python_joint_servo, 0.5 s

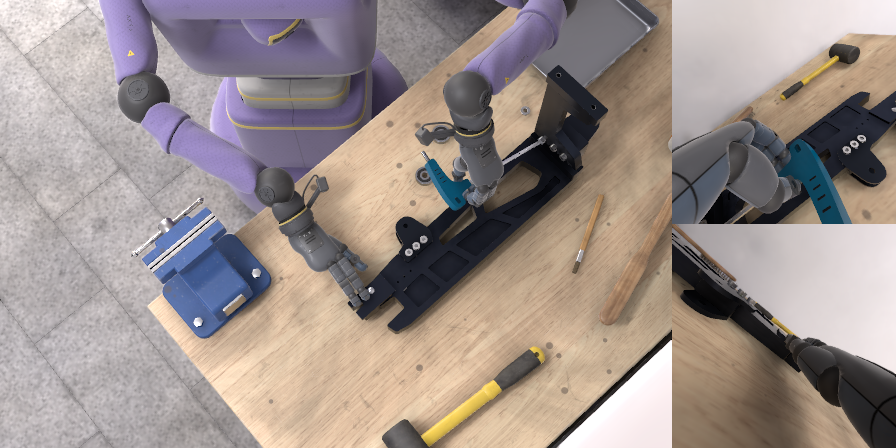R joints 92 -8 -92 55 -141 33 -126, 671 168 -12, 33 25 -91, 74 54 41, 26, tips 51 88 63, 26 130 84, 7 130 84. L joints 112 65 -80 101 76 -94 78, 556 387 134, -4 -26 -96, -74 -64 20, 11, tips 17 -25 105, 26 -52 106, 7 -52 106. Torso joints 241. Camera 1175 323 1672, -33 -9 -94, -4 100 -8
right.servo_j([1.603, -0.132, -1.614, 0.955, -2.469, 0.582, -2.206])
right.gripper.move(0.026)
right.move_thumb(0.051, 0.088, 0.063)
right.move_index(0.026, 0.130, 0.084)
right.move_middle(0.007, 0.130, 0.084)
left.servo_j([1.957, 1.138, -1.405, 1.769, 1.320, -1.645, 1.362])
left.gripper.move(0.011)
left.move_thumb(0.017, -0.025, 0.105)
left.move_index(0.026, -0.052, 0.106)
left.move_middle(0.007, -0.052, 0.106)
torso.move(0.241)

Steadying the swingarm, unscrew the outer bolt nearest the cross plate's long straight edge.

right.servo_j([1.601, -0.152, -1.635, 0.914, -2.381, 0.599, -2.266])
right.gripper.move(0.011)
right.move_thumb(0.051, 0.089, 0.063)
right.move_index(0.024, 0.116, 0.097)
right.move_middle(0.005, 0.117, 0.097)
left.servo_j([1.951, 1.077, -1.486, 1.753, 1.263, -1.688, 1.367])
left.gripper.move(0.000)
left.move_thumb(0.022, -0.061, 0.086)
left.move_index(0.026, -0.026, 0.091)
left.move_middle(0.007, -0.037, 0.099)
